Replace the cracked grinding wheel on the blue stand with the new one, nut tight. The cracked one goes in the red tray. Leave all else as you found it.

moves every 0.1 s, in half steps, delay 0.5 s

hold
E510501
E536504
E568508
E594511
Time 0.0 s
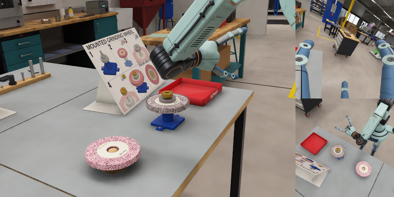C522 R559555477579507561560509421142t500418647i571541647m429541647e560494397

E603512
E591511
E561507
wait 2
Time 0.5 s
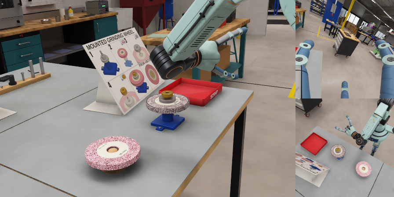C522 R559555477579507561560509421142t500418647i571541647m429541647e560494397

hold
hold
hold
hold
hold
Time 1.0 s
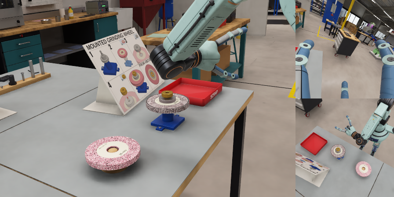C522 R559555477579507561560509421142t500418647i571541647m429541647e560494397

B500498500
B501493500
B501487500
B502481500
B502477500
B503473500
B503470499
B503466499
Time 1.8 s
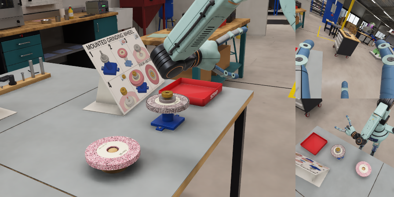C522 R560555479579507561560509421142t500418647i571541647m429541647e561494400

B503465500
B504464500
B504463500
B503464499
B503466499
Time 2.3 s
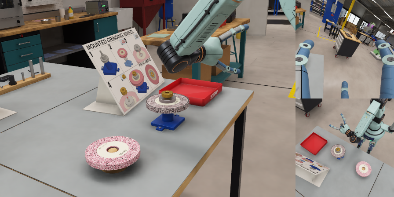C522 R566555494579507561560509421142t500418647i571541647m429541647e566494414

B503469500
B503472500
B502476500
B502481500
B501486500
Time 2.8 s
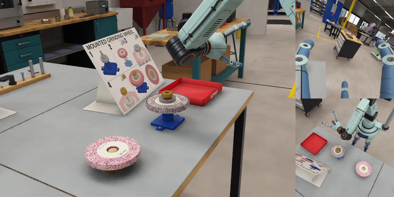C522 R574555514579507561560509420142t500418647i571541647m429541647e574494432

B501491500
hold
hold
hold
hold
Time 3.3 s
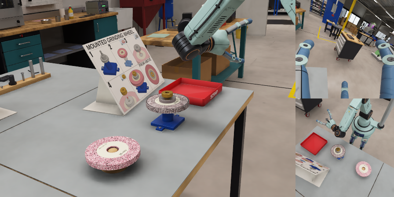C522 R578555523579507561560509420142t500418647i571541647m429541647e578494443

hold
R483504493509504516500t500505500i496498500m504498500
R464506482519510535500t500511500i491495500m509495500
R446508472530520555500t500511500i490494500m510494500
R434510466538528571500t500504501i495497501m505497501
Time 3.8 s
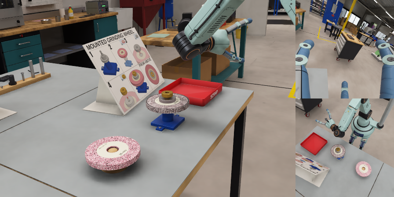C522 R578555524579507561560509420142t500418647i571541647m429541647e579494444

R428512464544536577500t500517503i477487503m523487503
R428512464545544578500t500505499i493496499m507496499
R428514464545550578500t500504498i495497498m505497498
R427514461545556578500t500502498i497498498m503498498
R429512462542562576500t500506499i492495499m508495499
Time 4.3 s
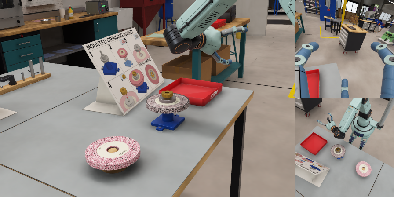C522 R567558518581526553538546420125t500429647i561535647m439535647e576495443

R429512462539568574500t500510500i491495500m509495500
R428514464537572570500t500511500i490494500m510494500
R430516464532576566500t500509500i490494500m510494500
R430518464527584566500t500507500i489494500m511494500
R432522465522588562500t500511500i495498500m505497500
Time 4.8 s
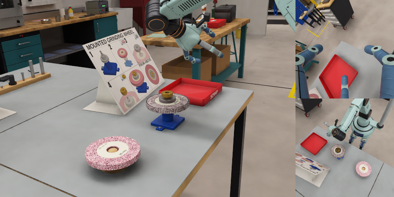C522 R547562508570562535458576450095t500440647i547527647m453527647e574496442

R432526465516590560500t500512500i495497500m505497500
R435530467512590557500t500507500i495497499m505497499
R440538468505592552500t500513497i479488493m521488493
R447546471500586546500t500504500i499500500m501500500
R467546482496570537500
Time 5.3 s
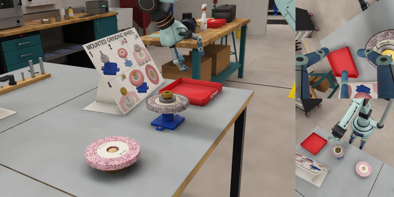C522 R527568497542589516410538523064t500455647i533519647m467519647e574496442

R484540491493552527500t500497501
R495526497497528515500i504502501
hold
hold
R502500501
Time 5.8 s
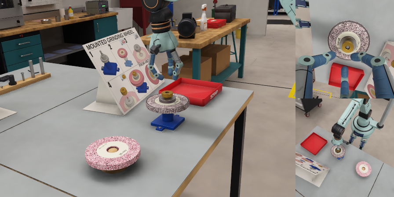C522 R511580489504600501450501587048t500467646i527516646m473516646e577494441

R502504501
R506524502499500502500
R512544501
R510544500
R503532500t500505500i494497500m505497500
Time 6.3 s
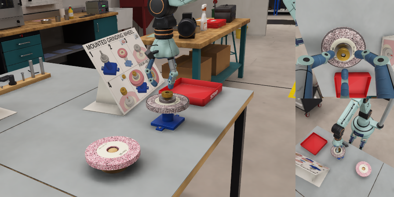C522 R510582488500600500457500590052t500466646i529517647m471517647e578493441

R500518500t500504500i495497499m505497499
R500510500t500516495i479488491m521488491
Rt500504500i496497500m504497500
Rt500502501i503501501m497502502
Rt500510496i485491493m514492494
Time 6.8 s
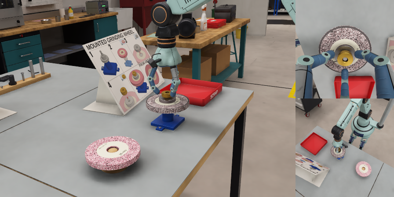C522 R512590488499600500457500590049t500467646i528516647m472517647e578494442

Rt500525487i467481477m532482478
R500500500500494500500t500527485i464479474m534480475
R500498500500458500500t500523488i468481478m530484480
R500498500500420500500
R500498500500402500500t500523488i469479478m531486480
R500498500500398500500t500526485i466477474m535484476
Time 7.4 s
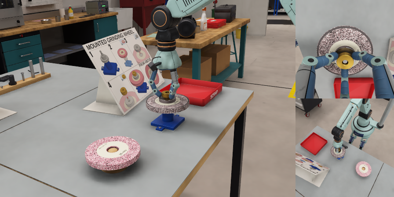C522 R512592488500600500457500590032t500476645i522513645m479512645e577494443

R501498498500400500500t500530482i463475469m538482471
R501498498500398500500t500533479i460473463m541480466
R501498498500398500500t500532479
R500498497500398500500m541481466
R501498498500400500500
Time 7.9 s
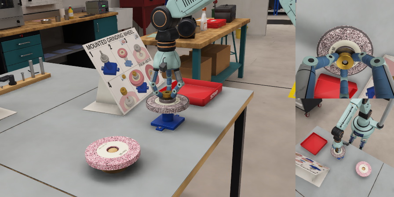C522 R512592489500600499410500543031t500477645i520514645m480510645e577494443

R501498498501400498500
R502498497501398498500
R502498497500396500500
R502498497500398500500
R504498498500398500500i461471463m542482466
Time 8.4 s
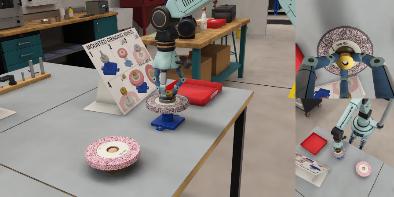C522 R512592489500600499409500459030t500478644i520514645m480510644e577494443

R504498498500398500500
R504498498500398500500t500525486i467478475m534486477
R504498498503398500500t500509496i487491494m513494494
R506498499502406501500t500499500i500501500m499500500
R504498501500440500500t500497500i502502500m498501500
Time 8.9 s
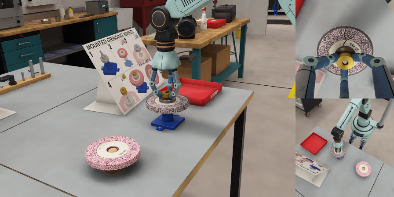C522 R511592489500600500480500402030t500478644i520514645m480510644e577494443

R502498501500480500500t500497500i504503500m497503500
R500500500500496500500t500493501i507503501m495506501
Rt500493501i507502501m494507501
Rt500495501i505500501m495505501
R500500500500508500500t500498501m498502501
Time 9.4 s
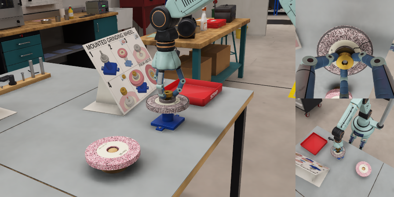C522 R512591488500600500564500423034t500474645i521515645m477510645e577494443

R500500500500546500500
R500500500500588500500
R500500500500608500500
R500500500500612500500
R500500500500612500500
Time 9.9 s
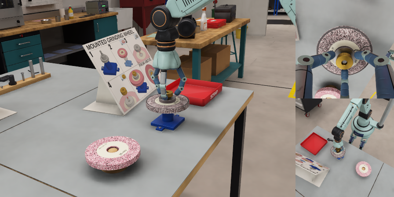C522 R512591488500600500567500425051t500467646i528517646m471517646e577494443

R500500500500610500500
R500500500498610499500
R500500500498612499500
R500500500500610500500
R500500500500610500500
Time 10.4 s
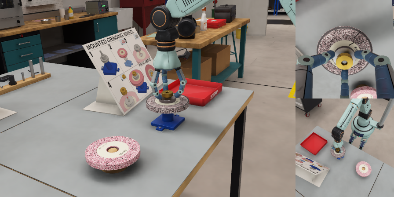C522 R512591488500600500478500403051t500466646i529517646m471517647e577494443

R500500500500612500500
R500500500500612500500
R500500500500612500500
R500500500500612500500
R500500500500610500500
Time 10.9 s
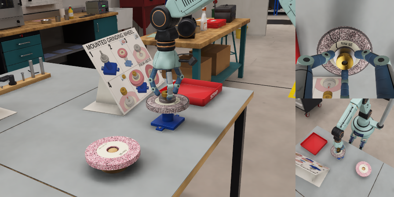C522 R512591488500600500405500469051t500466646i529517646m471517647e577494443

R500500500500612500500
R500500500499610502500
R500500500499612502500
R500500500500612500500
R500500500500610500500
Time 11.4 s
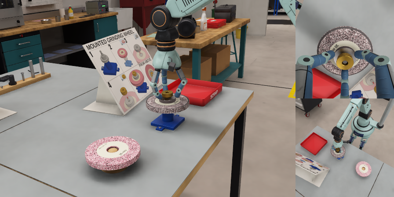C522 R512591488500600500426500567051t500466646i529517646m471517647e577494443

R501500498500610500500
R501500498500612500500
R498500499500610500500
R498500499500612500500
R500500500500612500500
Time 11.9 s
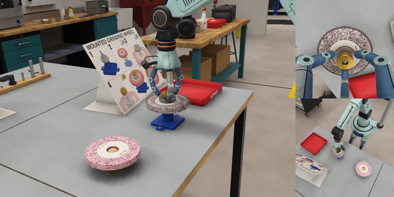C522 R512591488500600500509500600051t500466646i529517646m471517647e577494443

R500500500500612500500t500505500i495497500m505497500
R500500500500610500500t500510500i491495500
R500500500500604500500t500505500i496498500m505497500
R500500500500564500500t500505500i496498500m505497500
R500500500500524500500t500501500i499499500m502499500
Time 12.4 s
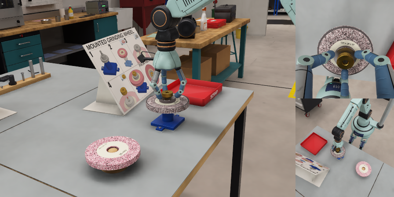C522 R512591488500600500591500542051t500466646i529517646m471517647e577494442

Rt500515494i482489491m518490491
Rt500522490i472484484m526485484
R500500500500492500500t500522490i472485484
R500498500500454500500t500521489i473485483
R501498498500412500500t500522489i473484483m525486485
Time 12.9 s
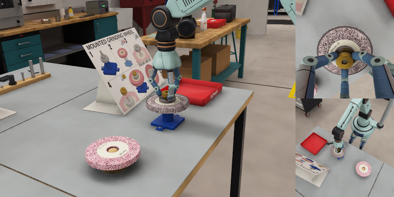C522 R512591488500600501593501464037t500474647i523513647m477513647e577494442

R501498498500392500500t500520490i475484484m524487486
R501498498500390500500t500522488i472482481m527486483
R501498498500388500500t500525486i470480478m530485480
R501498498500390500500t500526486i468479477m531484479
R501498498500388500500
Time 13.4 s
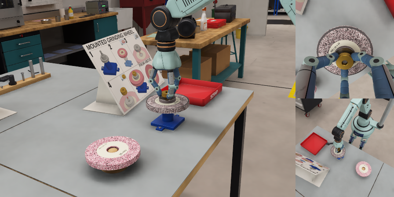C522 R512592488500600501599500486031t500477646i520513646m480511645e577494442

R501498498500388500500i468479476m532483478
R501498498500388500500
R501498498500388500500
R500498497500388500500i469479477m531484479
R500498497500388500500
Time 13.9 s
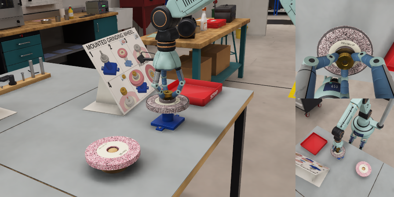C522 R512591488499600500563500578031t500477645i520513646m480511645e577494442

R498498499500388500500
R498498499500388500500
R500498497500390500500
R500498497500388500500
R500498497500388500500
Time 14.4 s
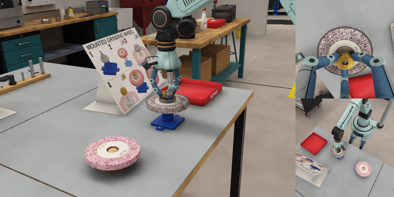C522 R512591488500600500455500589031t500478645i520513645m480512645e577494442

R500498497500388500500
R500498497500388500500
R500498497500390500500i470478477m532485479
R500498497500388500500
R500498497500388500500
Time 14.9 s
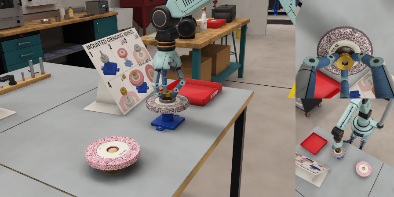C522 R512591488500600500401500516030t500477645i520513645m480511645e577494443

R500498497500388500500
R501498496500388500500
R502498497500388500500
R501498498500388500500t500520490i476483484m525488485
R501498498500388500500t500507497i491494496m509496496
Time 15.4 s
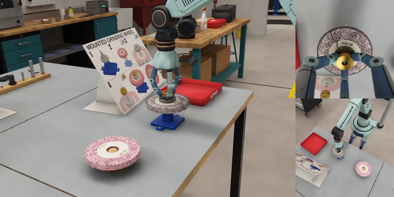C522 R512591488500600500445500417030t500477645i520513645m480511645e577494443

R501498498500396500500t500499500i501500500m499500500
R501498498500436500500t500497500i502501500m498502500
Rt500496500i504502500m497503500
Rt500494500i506503500m494504500
R500500500500500500500t500495501m495503501
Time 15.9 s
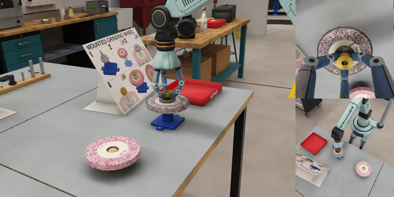C522 R512591488500600500535500406031t500477645i520512645m480511645e577494443

Ri504502501
R500500500500508500500m498501501
R500500500500546500500
R500500500500588500500
R500500500500608500500
